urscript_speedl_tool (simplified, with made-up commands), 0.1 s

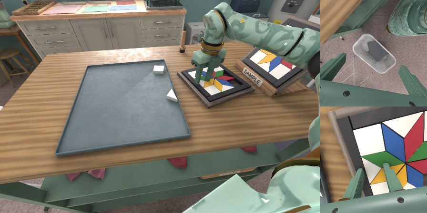R 174 338 454, 1 100 0, 91 -1 41, 40. L -378 228 -44, 0 100 1, 68 1 -73, 110. Base. Head -28 48. Camera 1310, 0 74 67, 100 0 0

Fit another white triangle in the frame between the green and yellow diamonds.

right: speedl(in_tool([0.000, 0.000, 0.000, 0.00, 0.00, 0.00]), a=5)
right: rq_move(148)
left: speedl(in_tool([0.000, 0.000, 0.000, 0.00, 0.00, 0.00]), a=5)
left: rq_move(0)
set_base([0.000, 0.000, 0.00])
set_head([0.00, 0.00])
